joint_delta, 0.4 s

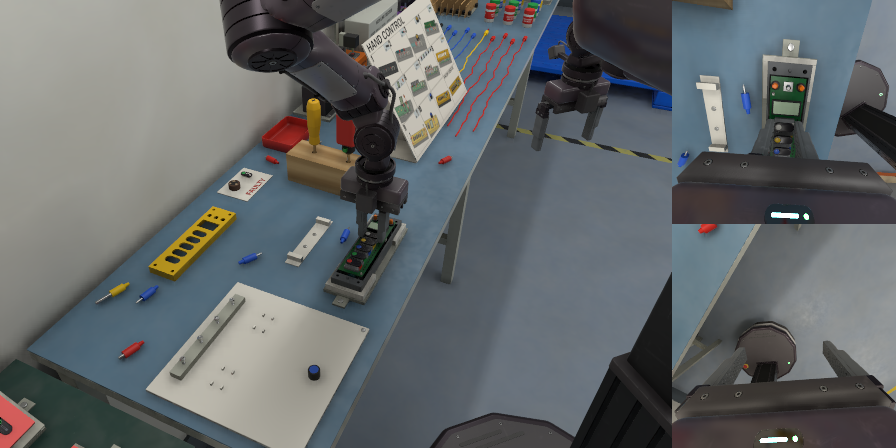R joints -9 0 -5 103 -6 -93 11, 402 -186 935, 0 0 -100, 0 -100 0, 110. L joints 49 45 -98 85 -49 -25 78, 371 232 836, 0 1 -100, -71 -71 -1, 28. Torso joints 942. Base. Camera -354 550 1493, 74 -25 -63, -33 -94 -1

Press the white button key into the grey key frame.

R500500500500500501500500 L498498499498502500500513 B500500500
